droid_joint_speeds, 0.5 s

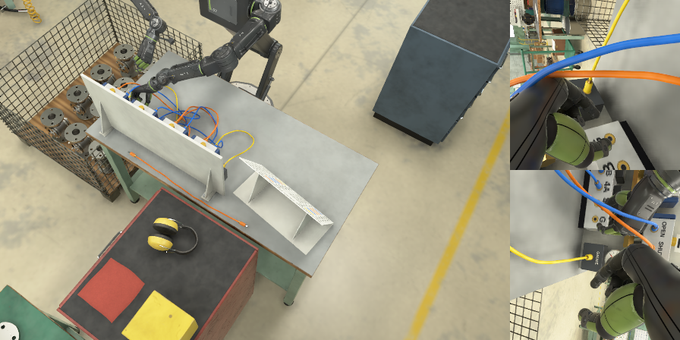R joints 73 65 -100 133 5 -67 31, 461 -261 935, 53 -53 -67, 71 70 0, 17, tips 15 24 124, 15 69 126, 7 44 74, -10 40 66, -21 39 59. L joints 86 -1 -115 61 69 -20 -23, 624 -122 890, 66 5 -75, 2 100 9, 17, tips 15 -24 124, 15 -69 126, 7 -43 74, -10 -41 66, -21 -39 59. Torso joints 445. Base. Camera 1389 955 2550, -42 -24 -88, -54 84 3

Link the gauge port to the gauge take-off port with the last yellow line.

[0.00, 0.00, 0.00, 0.00, 0.00, 0.00, 0.00, 0.81, 0.000, 0.000, 0.000, 0.000, 0.000, 0.000, 0.000, 0.000, 0.000, 0.000, 0.000, 0.000, 0.000, 0.000, 0.000, 0.08, 0.38, 0.07, 0.49, -0.32, -0.09, 0.23, 0.83, 0.000, 0.000, 0.000, 0.000, 0.000, 0.000, 0.000, 0.000, 0.000, 0.000, 0.000, 0.000, 0.000, 0.000, 0.000, 0.000, 0.000, 0.000, 0.000]
